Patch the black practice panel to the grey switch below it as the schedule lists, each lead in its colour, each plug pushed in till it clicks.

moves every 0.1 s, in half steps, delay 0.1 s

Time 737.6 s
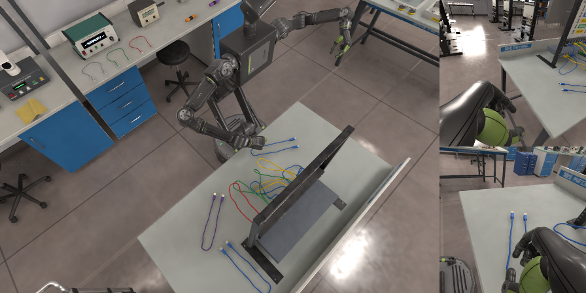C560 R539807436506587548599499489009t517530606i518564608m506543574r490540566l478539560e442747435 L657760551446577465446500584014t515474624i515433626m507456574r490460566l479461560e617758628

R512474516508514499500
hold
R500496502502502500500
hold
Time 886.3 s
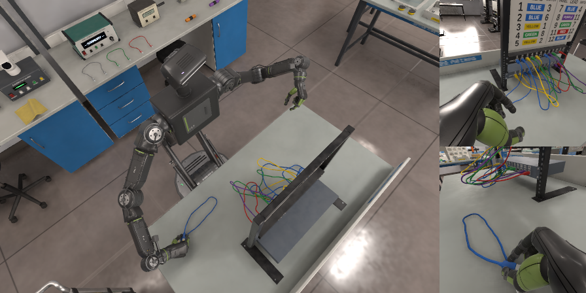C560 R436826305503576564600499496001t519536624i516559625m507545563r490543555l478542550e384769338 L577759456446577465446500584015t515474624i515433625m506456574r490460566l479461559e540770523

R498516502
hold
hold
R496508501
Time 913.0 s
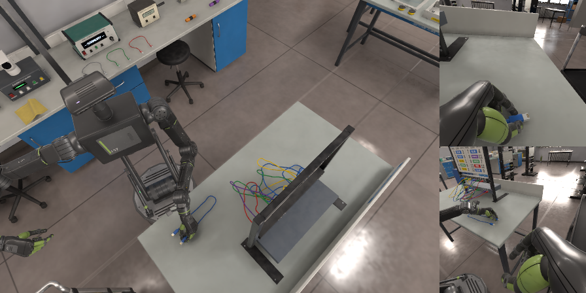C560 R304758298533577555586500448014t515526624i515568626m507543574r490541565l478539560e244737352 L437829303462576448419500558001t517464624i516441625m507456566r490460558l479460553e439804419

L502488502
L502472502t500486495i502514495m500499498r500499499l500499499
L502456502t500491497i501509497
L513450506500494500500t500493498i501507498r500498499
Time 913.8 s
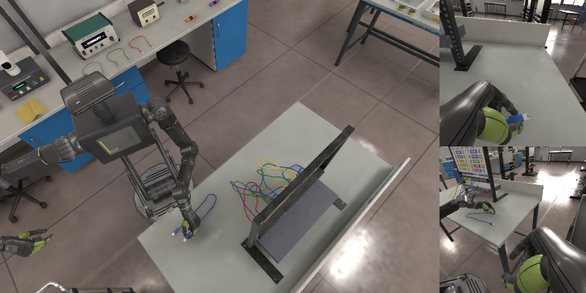C560 R304758298533577555586500448014t515526624i515568626m507543574r490541565l478539560e244737352 L447816306471577443411500545002t516465624i516440625m507455563r490457556l478459551e441803419

L580482530498464500500
L579482528500464500500t501490497i501509497
L579480528500462500500t501492498i501508498e501498492
L576480530500462500500t501490497i501509497m500500499
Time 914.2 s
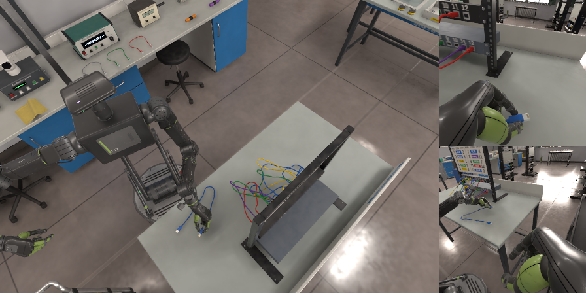C560 R304758298533577555586500448014t515526624i515568626m507543574r490541565l478539560e244737352 L465812312487576437402500520002t517465624i516440625m507455563r490457556l478459551e440804419

L576480532500464500500t501492498i501508498
L572478533500464500500i501509497
L572478535500464500500i501508498
L570478535500464500500t500491497i501510497e509494483
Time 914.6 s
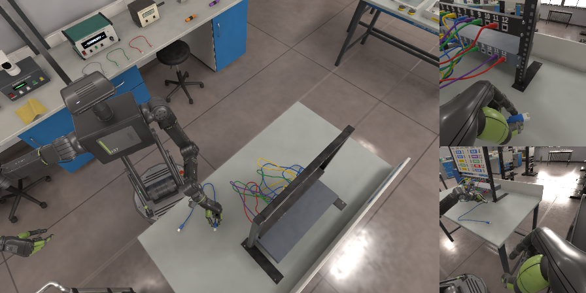C560 R304758298533577555586500448014t515526624i515568626m507543574r490541565l478539560e244737352 L481808318504576436400500493002t517465625i516440625m507455563r490457556l478459551e440803417

L570478535500462500500t500492498i501508498e511490481
L571478537500462500500e512490477
L570480535500464500500m500500501e512488475
L570482535500466500500
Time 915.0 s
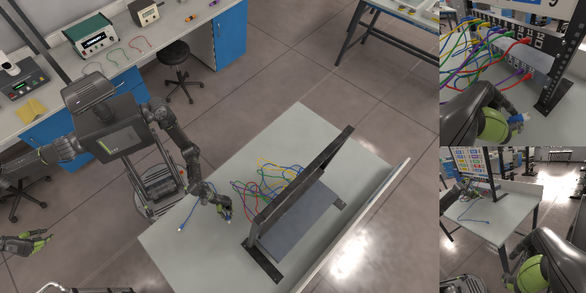C560 R304758298533577555586500448014t515526624i515568626m507543574r490541565l478539560e244737352 L497804325522576439406499466002t517465625i516440626m507455563r490457556l478459551e443801413

L566484532500470500500i501508497
L564490532502474500500
L562496530500478500500
L558498529500480498500
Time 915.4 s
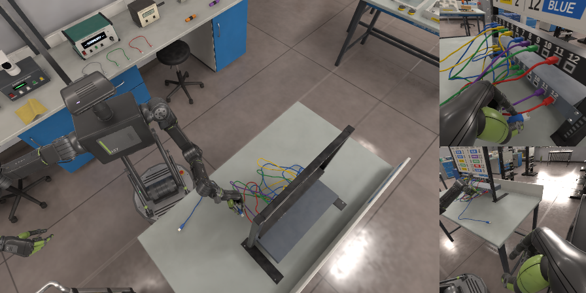C560 R304758298533577555586500448014t515526624i515568626m507543574r490541565l478539560e244737352 L511802332533577445415499448002t517465625i516440625m507455563r490457556l478459551e446798409

L558500529500482498500e523486495
L559500527500482500500e527484496
L559502527500482500500
L558502519500484500500
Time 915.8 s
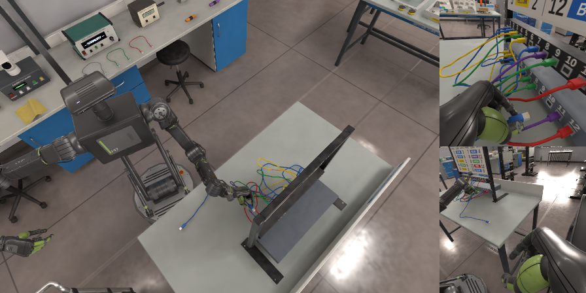C560 R305758298533577555586500448014t515526624i515568626m507543574r490541565l478539560e244737352 L524802337541577450423500437002t517465625i516440625m507455563r490457556l478459551e451795408

L557504509500488500500t499491497
L555508494
L553512484500498500500
L543510482i501509498
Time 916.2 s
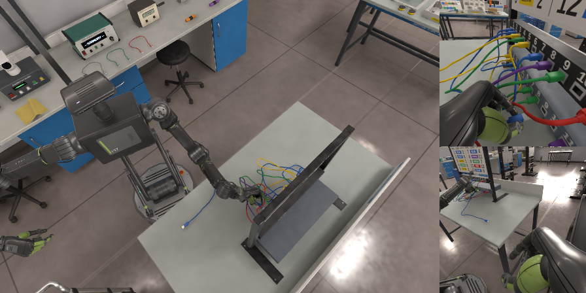C560 R304758298533577555586500448014t515526624i515568626m507543574r490541565l478539560e244737352 L536804336543577453426500432002t516465625i516440625m507455563r490457556l478459551e455790403

L530506486
L517504493t500489497i502511497
Lt500490497i502510497m500500499
Lt500488496i502511496
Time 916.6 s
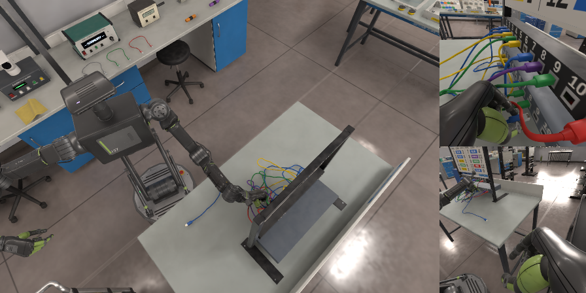C560 R304758298533577555586500448014t515526624i515568626m507543574r490541565l478539560e244737352 L540806334544577453427500432002t516465625i516440626m507455563r490457556l478459551e457788401

Lt500486496i502513496
Lt500488496i502511496
Lt500491497i501509497
Lm500500501
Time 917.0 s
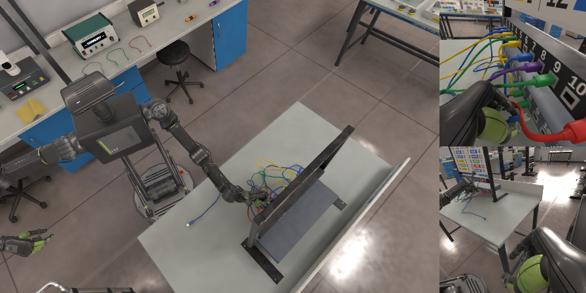C560 R304758298533577555586500448014t515526624i515568626m507543574r490541565l478539560e244737352 L540805334544576453426500432002t516465625i516441626m507455563r490457556l478459551e457788401

hold
hold
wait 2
L505502497
L507504491
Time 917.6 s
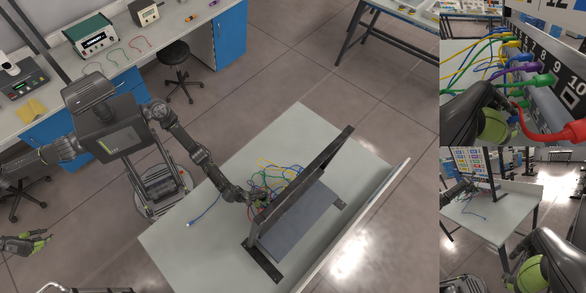C560 R304758298533577555586500448014t515526624i515568626m507543574r490541565l478539560e244737352 L540806334544576453426500432002t516465625i516441626m507455563r490457556l478459551e457787400

L508502489
L507500491
Lt500488497i502510497
L504500501t500487496i502512496
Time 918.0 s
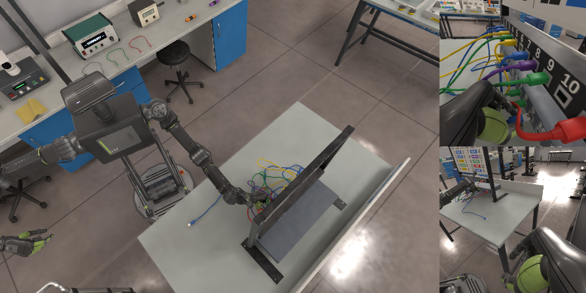C560 R304758298533577555586500448014t515526624i515568626m507543574r490541565l478539560e244737352 L542806332544577453427500432002t516465625i516441626m507455563r490457556l478459551e458786398

Lt500485495i502514495
Lt501483494i503515494m500500499
Lt501482494i503517494
Lt501481493i503518493
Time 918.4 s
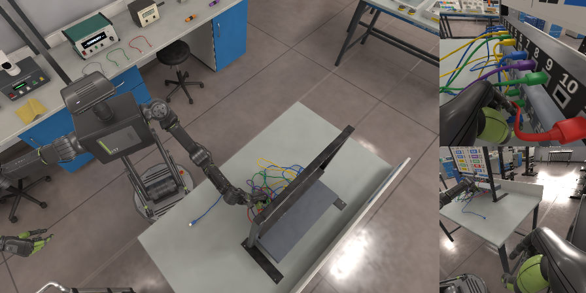C560 R304758298533577555586500448014t515526624i515568626m507543574r490541565l478539560e244737352 L542806332544576453426500432001t516464625i516441625m507455563r490457556l478459551e458786398

hold
hold
hold
hold
L504498499
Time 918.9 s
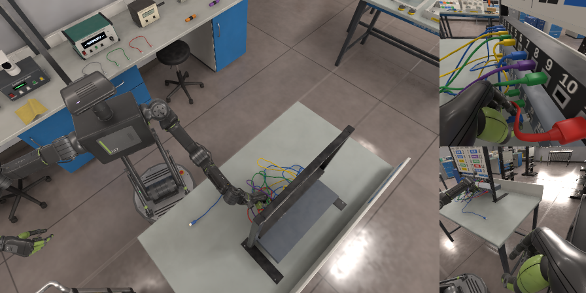C560 R304758298533577555586500448014t515526624i515568626m507543574r490541565l478539560e244737352 L542806332544576453426500432001t515464625i516441625m507455562r490457556l478459551e458786398

L507498497t501487496i502513496
L507500495t501488496i502511496
L507500497t501486496i502513496
Lt501485495i502515495
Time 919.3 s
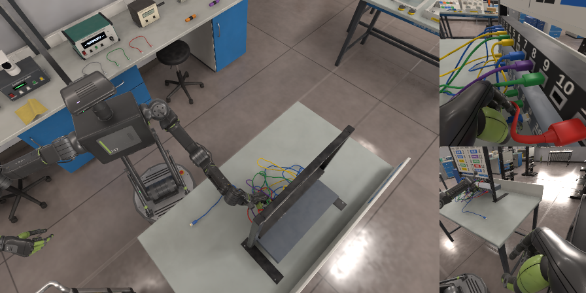C560 R304758298533577555586500448014t515526624i515568626m507543574r490541565l478539560e244737352 L542806331544577453427500432002t515464625i516441625m507455562r490457556l478459551e458785397

Lt502483494i503516494
L505500497t502481493i503518493
hold
hold
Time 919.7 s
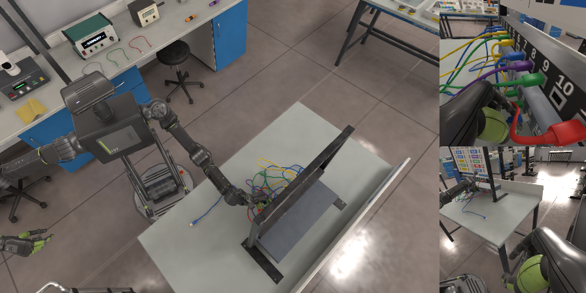C560 R304758298533577555586500448014t515526624i515568626m507543574r490541565l478539560e244736352 L543806331544577453427500432001t514464625i516441625m507455562r490457556l478459551e458784397

hold
hold
L502498500
L500498502
hold
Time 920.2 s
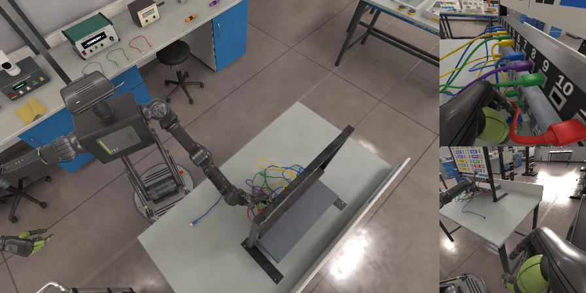C560 R304758298533577555586500448014t515526624i515568626m507543574r490541565l478539560e244736352 L542806331544577453427500432001t514464625i516441625m507455562r490457556l478459551e458785397

L500498500
L500496500
L500496498
L503498496
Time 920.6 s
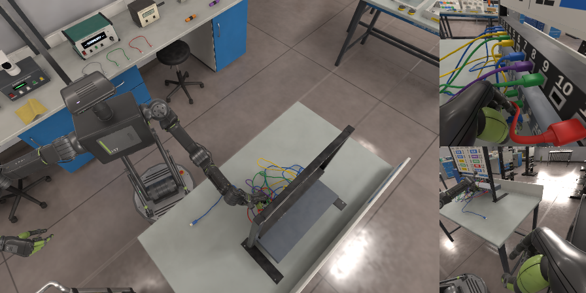C560 R304758298533577555586500448014t515526624i515568626m507543574r490541565l478539560e244737352 L542806331544577453427500432001t514464625i516441625m507455562r490457556l478459551e458785397

L505500497
hold
hold
hold
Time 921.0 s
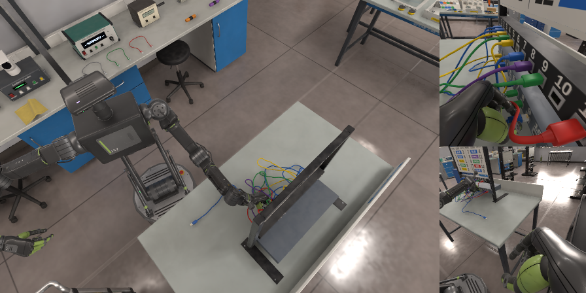C560 R304758298533577555586500448014t515526624i515568626m507543574r490541565l478539560e244737352 L542806331544577453427500432001t514464625i516441625m507455562r490457556l478459551e458785397

L504500501
L502500502
L502502502
L504504503
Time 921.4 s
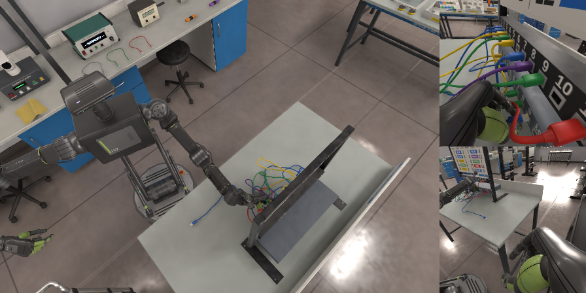C560 R304758298533577555586500448014t515526624i515568626m507543574r490541565l478539560e244736352 L542806331544576453427500432001t514464625i516441625m507455562r490457556l478459551e458785397

hold
L504504503
L504504503
L504504503
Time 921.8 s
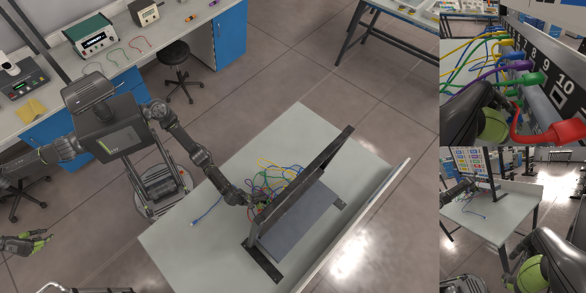C560 R304758298533577555586500448014t515526624i515568626m507543574r490541565l478539560e244737352 L542807331544576453426500432001t514464625i516441625m507455562r490457556l478459551e458785397

L506502501
L506500499
hold
hold
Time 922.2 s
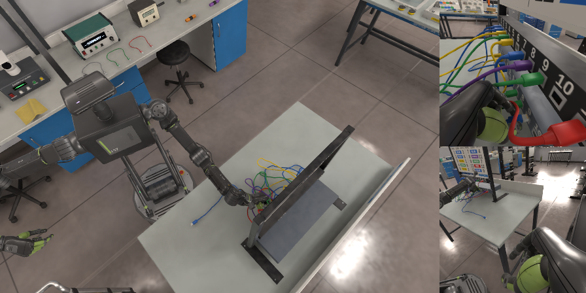C560 R304758298533577555586500448014t515526624i515568626m507543574r490541565l478539560e244737352 L543807331544577453427500432001t514464625i516441625m507455562r490457556l478459551e458785397

hold
hold
hold
L505500497
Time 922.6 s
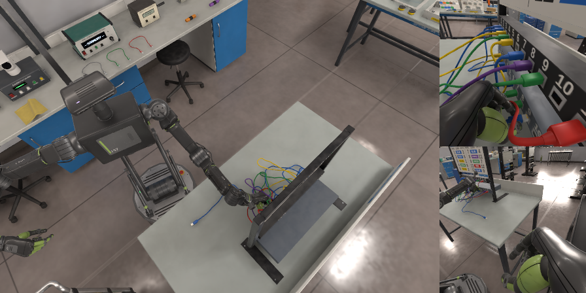C560 R304758298533577555586500448014t515526624i515568626m507543574r490541565l478539560e244737352 L543807331544576453427500432001t514464625i516441625m507455562r490457556l478459551e458785397

L505500493
L505500493
L505500493
hold
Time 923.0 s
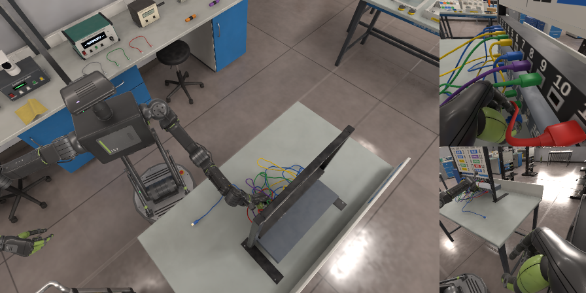C560 R304758299533577555586500448014t515526624i515568626m507543574r490541565l478539560e244737352 L543806330544577453427500432001t513463624i516440626m507455562r490457556l478459551e459784396

L503502492
hold
hold
L504500488t504479492i504522491
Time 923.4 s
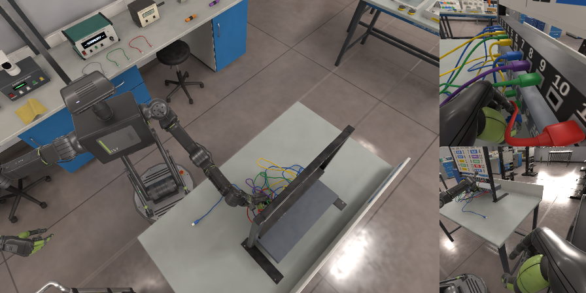C560 R304758299533577555586500448014t515526624i515568626m507543574r490541565l478539560e244736352 L543806330544577453427500432001t513463624i515440626m507455562r490457556l478459551e458783396

L503500482t505469486i506531485m500500501
L501500478t506467484i507533483
L501500478
L504502476
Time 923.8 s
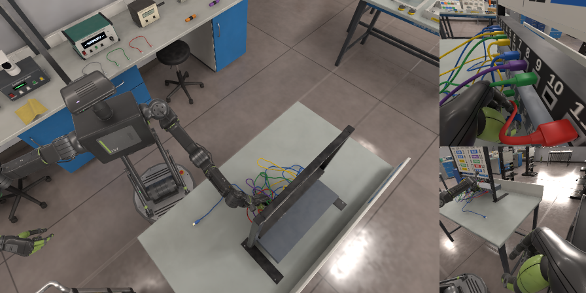C560 R304758299533577555586500448014t515526624i515568626m507543574r490541565l478539560e244736352 L544806329544577454427500431000t513461624i515439626m507455563r490457556l478459551e459782394

L504502472
L506502471
L508502471
L508504471
